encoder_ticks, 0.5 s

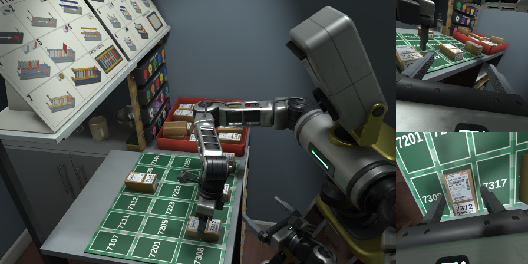R joints 86 26 -87 109 -102 96 108, 412 -65 53, 16 -7 -98, -43 -90 0, 73. L joints 52 51 -109 142 -66 -29 -75, 243 -37 78, 33 -94 0, -94 -33 0, 110. Torso joints 369. Base. Camera 546 568 783, -17 -82 -54, -97 23 -5
3031,2340,1059,3292,884,3136,3282,73,2644,2626,809,3661,1293,1716,1198,110,369,0,0,2048

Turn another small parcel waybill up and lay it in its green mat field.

3073,2542,1131,3464,975,3185,3223,73,2644,2626,809,3661,1295,1715,1198,110,369,0,0,2048
